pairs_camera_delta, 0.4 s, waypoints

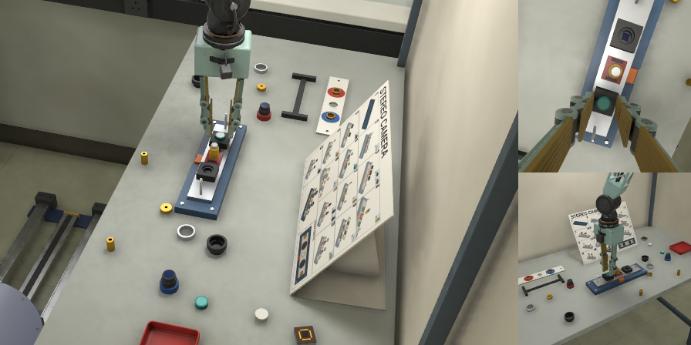R -92 -111 1549, -7 74 67, -100 -6 -4, 38. Base. Camera 1851, 8 -74 -67

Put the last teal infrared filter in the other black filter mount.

position x=+1 y=+30 z=-80 rotation rx=+0.0 ry=+0.0 rz=+0.1 grip=+4 | base forward=+0 left=+0 turn_left=+0.0
